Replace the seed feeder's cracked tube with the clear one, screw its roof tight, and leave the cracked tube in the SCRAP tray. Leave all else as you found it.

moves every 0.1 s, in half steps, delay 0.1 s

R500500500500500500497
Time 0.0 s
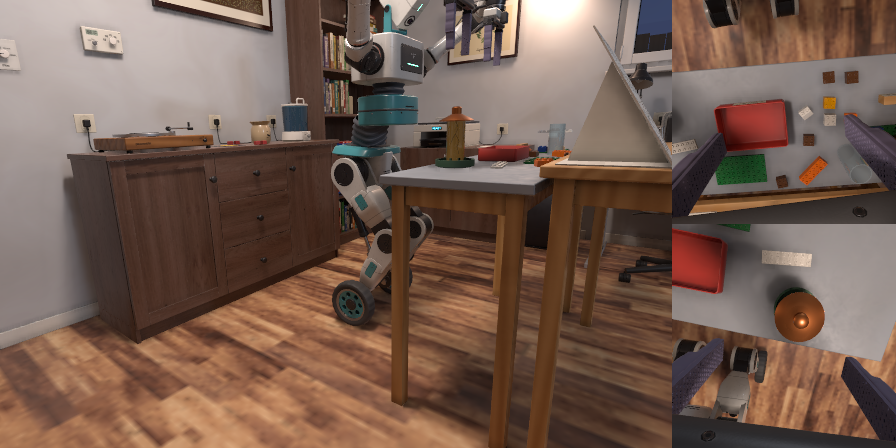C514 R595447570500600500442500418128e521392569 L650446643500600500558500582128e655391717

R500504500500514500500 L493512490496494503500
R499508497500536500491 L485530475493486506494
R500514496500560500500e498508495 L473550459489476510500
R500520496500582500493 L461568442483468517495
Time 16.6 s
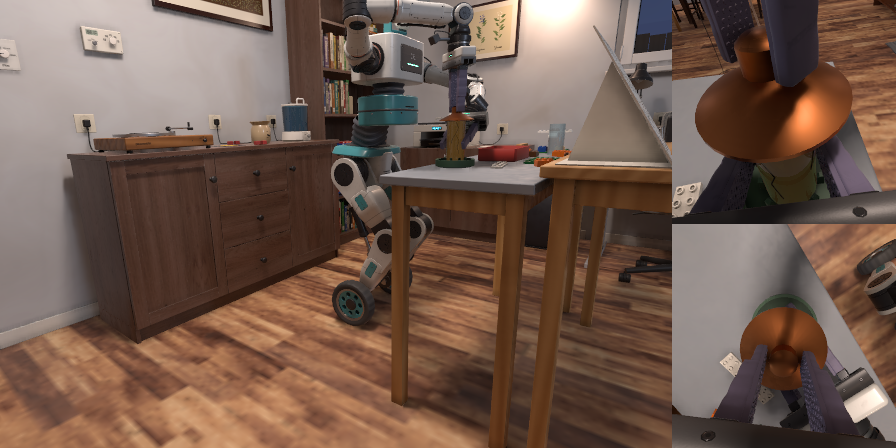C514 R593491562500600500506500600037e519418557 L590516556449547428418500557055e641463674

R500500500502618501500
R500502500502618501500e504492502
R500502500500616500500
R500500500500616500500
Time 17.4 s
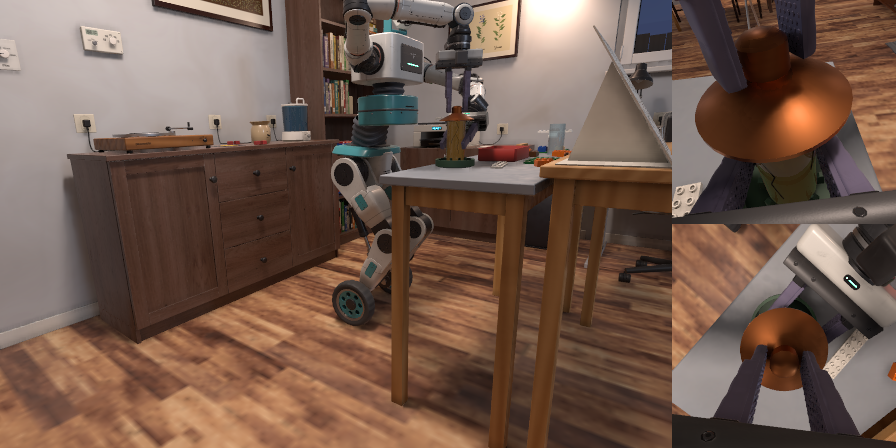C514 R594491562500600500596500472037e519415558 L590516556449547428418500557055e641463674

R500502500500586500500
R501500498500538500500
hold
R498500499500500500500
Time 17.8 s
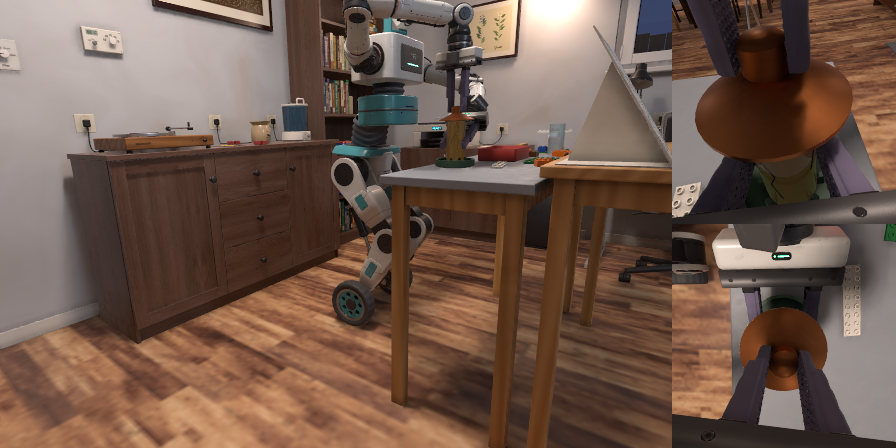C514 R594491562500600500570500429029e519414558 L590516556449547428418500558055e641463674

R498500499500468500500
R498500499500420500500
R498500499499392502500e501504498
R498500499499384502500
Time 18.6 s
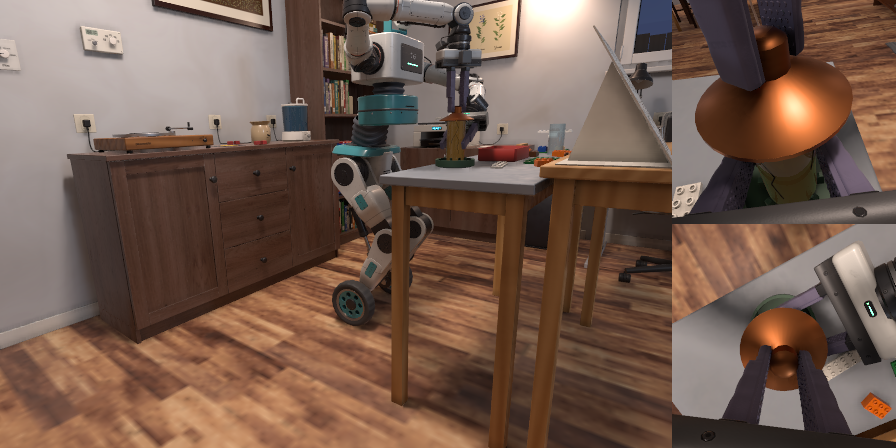C514 R594491562500600500588500548029e519417557 L590516556449547428418500557055e641463674

R500498500499384502500
R500498500499382502500e498502499
R500498500499382502500
R500498500497382501500
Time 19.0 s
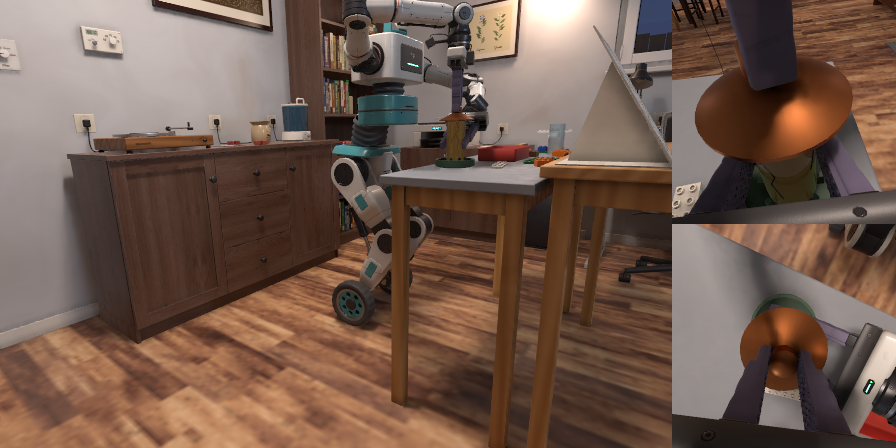C514 R593491562500600500518500598028e519419557 L590516556449547428418500558055e641463674

R500498500498382499500e500502500
R500498500498382499500
R500496500498382499500
R500496500497384501500
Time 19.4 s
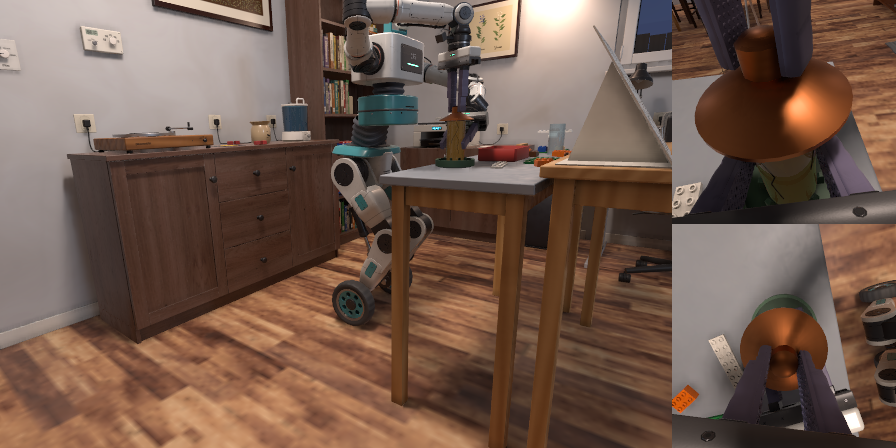C514 R593491562500600500434500575028e518420556 L590516556449547428418500557055e641463674

R500496500497384501500e500498500
R500496500498382499500
R499496502500382500500
R499496502500382500500
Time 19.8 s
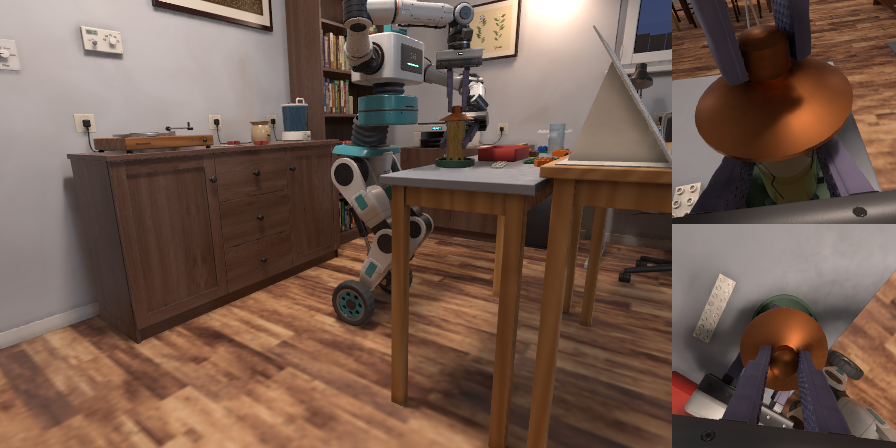C514 R594491562500600500400500496028e519421556 L590516556449547428418500558055e641463674

R499496502498382499500e500500500
R499496502498384499500
R500496500500414500500
R500496500499462502500
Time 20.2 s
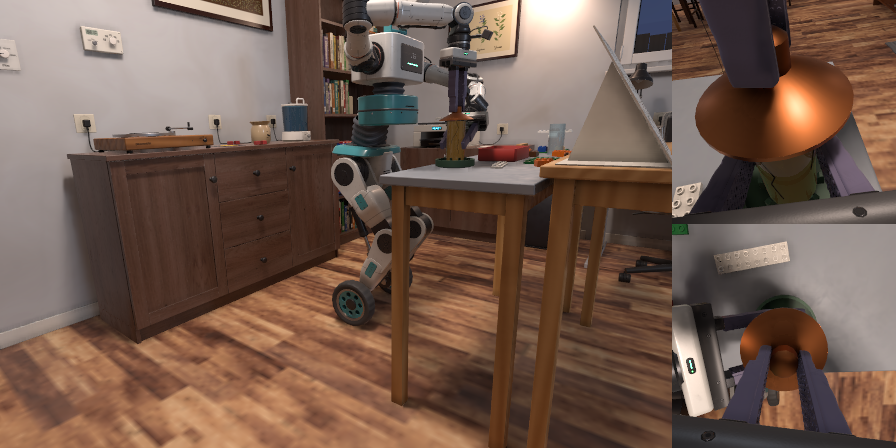C514 R594491562500600500438500422028e519422556 L590516556449547428418500558055e641463674

hold
hold
R500500500500500500500
hold
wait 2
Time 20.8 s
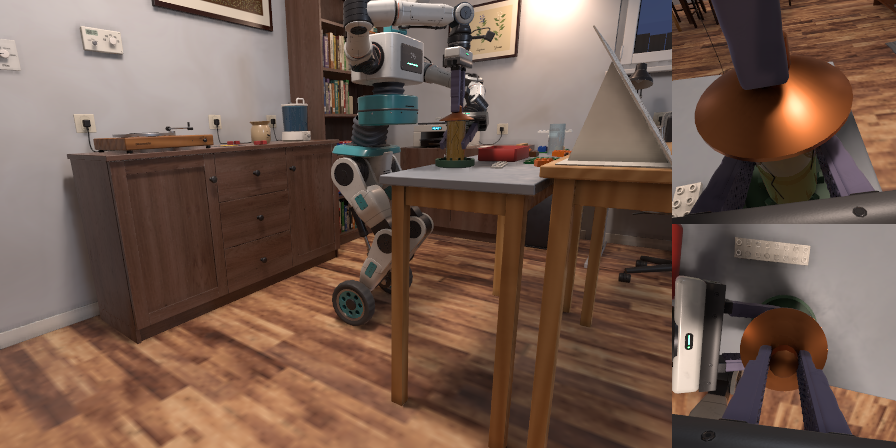C514 R594491562500600500445500416028e519422556 L590516556449547428418500557055e641463674

R500500500500500500510
R500500500500500500508
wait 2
R500500500500506500500
R498498499500544500500
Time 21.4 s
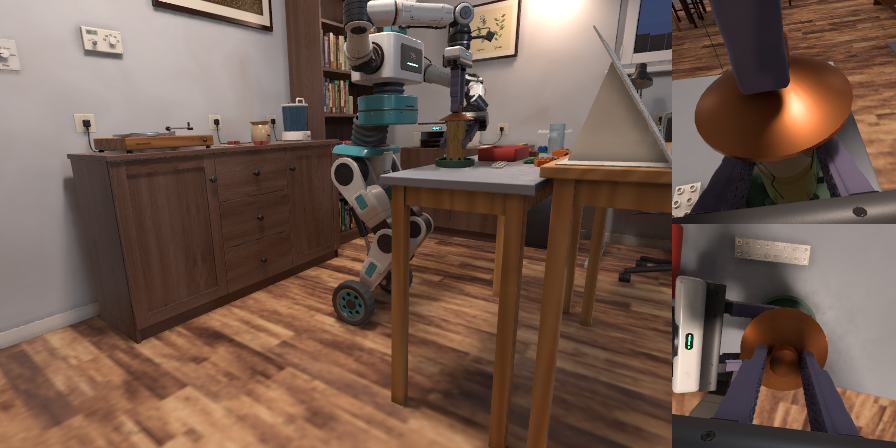C514 R594491562500600500444500417036e519422556 L590516556449547428418500557055e641463674

R498498499500590500500
R500498500500612500500e497494501
R500500500501618498500
R500500500501618498500
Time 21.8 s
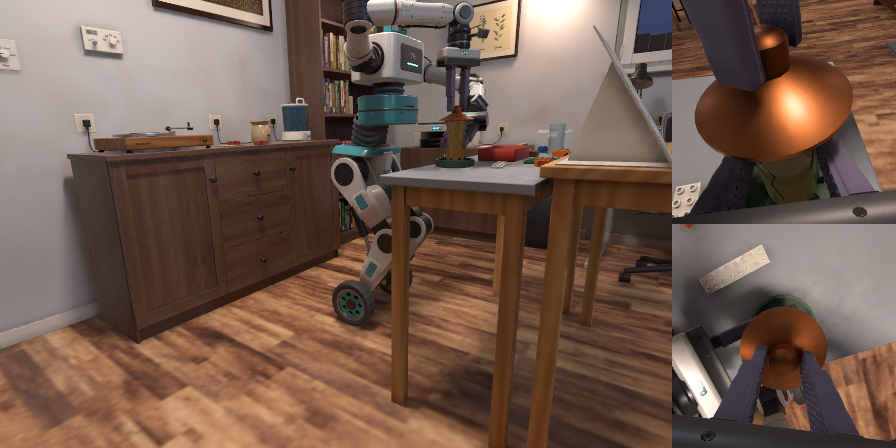C514 R594491562500600500402500480036e518421556 L590516556449547428418500557055e641463674

R500502500500618500500e502494501
R500502500500618500500
R500500500501618498500e501490503
R500500500501616498500
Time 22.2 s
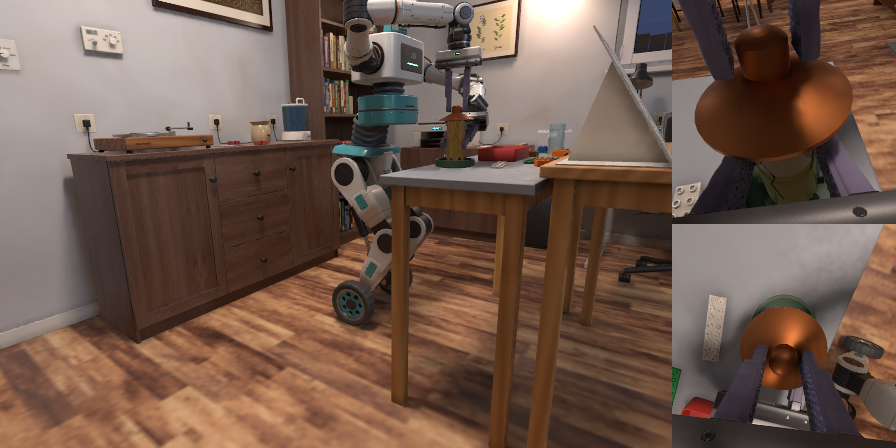C514 R593491562500600500424500564036e519420556 L590516556449547428418500557055e641463674

R500500500501616498500
R501502498501618498500
R501502498501618498500e501490503
R500500500500618500500
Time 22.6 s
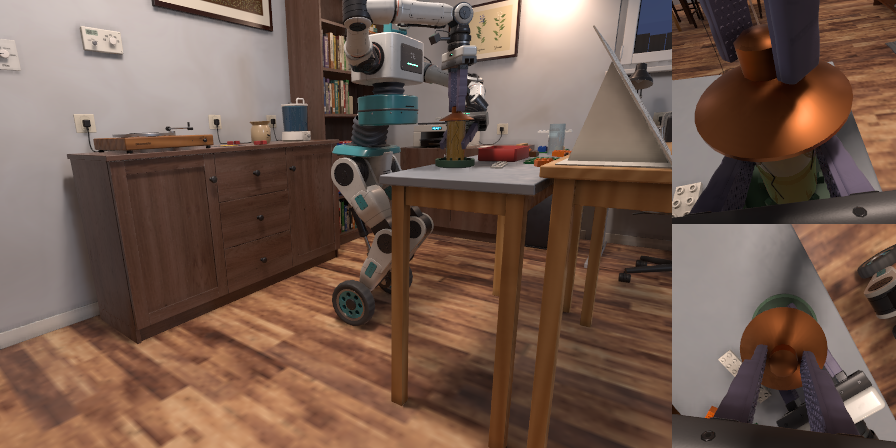C514 R594491562500600500502500600036e519419557 L590516556449547428418500557055e641463674

R500500500500618500500
R500502500503618499500
R500502500501616498500e499492502
R500500500500616500500
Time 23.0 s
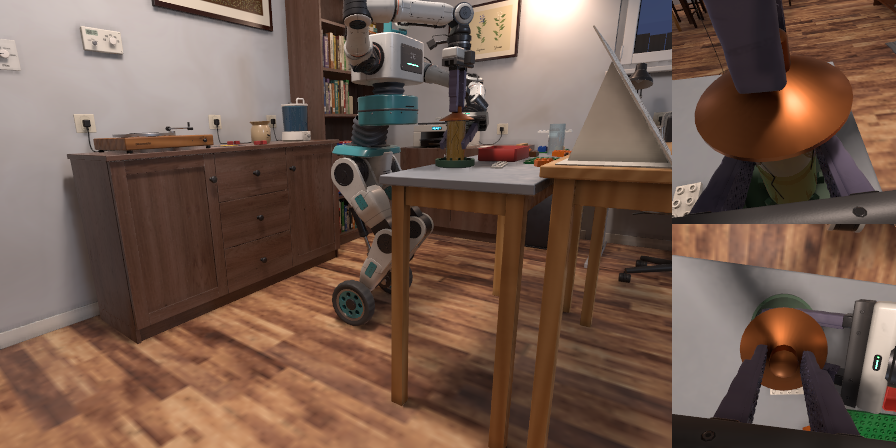C514 R593491562500600500579500561036e519418557 L590516556449547428418500557055e641463674

R500500500500618500500
R501502498500618500500e501490503
R501500498501616498500
R500498500501618498500
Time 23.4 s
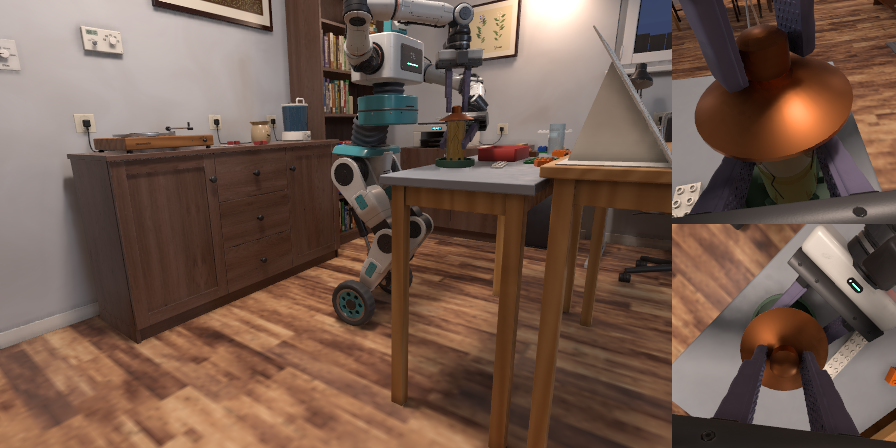C514 R594491562500600500597500476036e519416557 L590516556449547428418500557055e641463674

R500500500500612500483e501490503
R500500500500572500500
R500500500502526501500
hold
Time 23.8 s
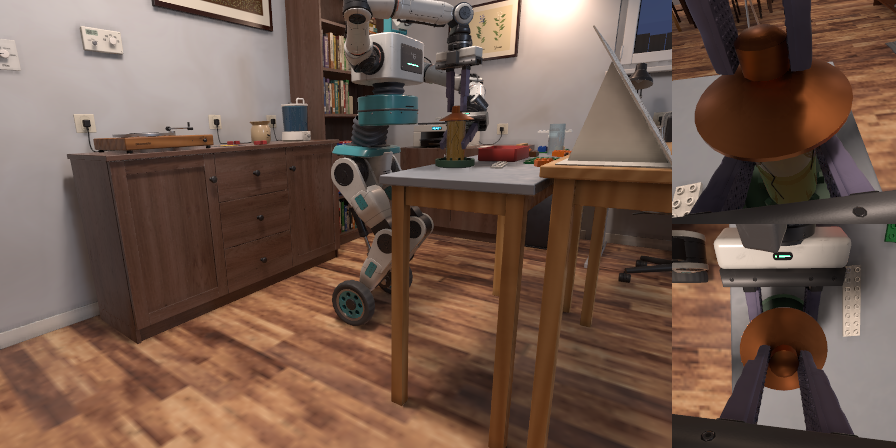C514 R594491562500600500570500429029e519415558 L590516556449547428418500557055e641463674

R498502499500494500500
R498502499500456500500
R498500499500410500500
R498500499499386502500e501504498
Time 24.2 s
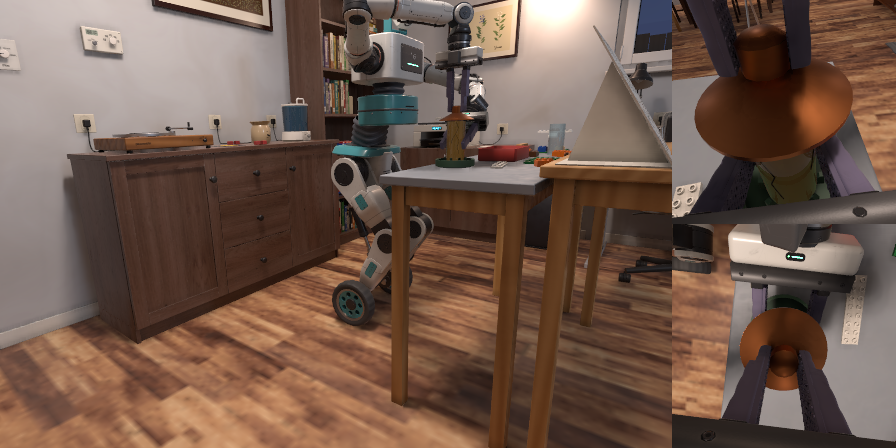C514 R594491562500600500590500457029e519416557 L590516556449547428418500557055e641463674

R498500499497382501500
R500500500497382501500
R500500500499384502500
R500500500500384500500e500502500
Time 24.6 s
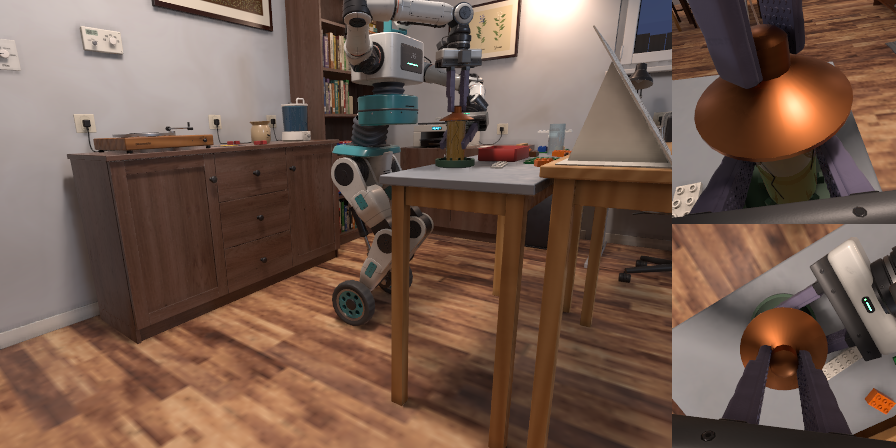C514 R594491562500600500590500543029e519418557 L590516556449547428418500557055e641463674

R500500500499382502500
R500500500499382502500
R500498500499382502500
R500498500499382502500e503502499
